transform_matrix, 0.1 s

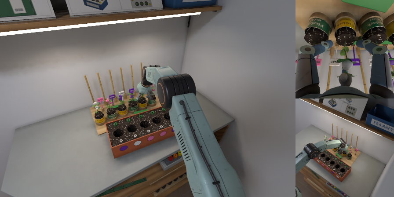R 752 -164 964, 44 0 -90, 46 86 22, 67, tips 0 -42 146, 36 21 147, -36 21 147. Base. Camera 45 169 1574, 68 -37 -63, -48 -88 0
matrix: -0.773 0.461 0.436 0.752 0.512 0.859 0.000 -0.164 -0.374 0.223 -0.900 0.964; gripper: 0.067; thumb: 0.000 -0.042 0.146; index: 0.036 0.021 0.147; middle: -0.036 0.021 0.147
base: 0.000 0.000 0.000

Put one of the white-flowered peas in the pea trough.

matrix: -0.773 0.461 0.436 0.752 0.512 0.859 -0.001 -0.164 -0.375 0.223 -0.900 0.950; gripper: 0.068
